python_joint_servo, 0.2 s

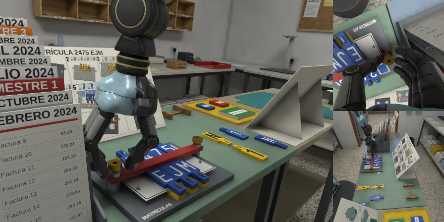R joints -23 40 13 117 -9 19 -39, 544 347 84, 2 12 -99, 18 98 12, 33, tips 0 -30 176, 30 26 178, 0 27 178, -30 27 178. Torso joints 625. Base. Camera 97 511 335, 82 -49 -29, -49 -87 9
arm.servo_j([-0.400, 0.697, 0.221, 2.048, -0.162, 0.331, -0.674])
arm.gripper.move(0.033)
arm.move_thumb(0.000, -0.030, 0.176)
arm.move_index(0.030, 0.026, 0.178)
arm.move_middle(0.000, 0.027, 0.178)
arm.move_ring(-0.030, 0.027, 0.178)
torso.move(0.625)
base.move(0.000, 0.000, 0.000)

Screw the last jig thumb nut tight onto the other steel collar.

arm.servo_j([-0.266, 0.735, 0.373, 2.011, -0.323, 0.418, -1.004])
arm.move_thumb(0.000, -0.029, 0.176)
arm.move_index(0.030, 0.027, 0.178)
arm.move_middle(0.000, 0.028, 0.178)
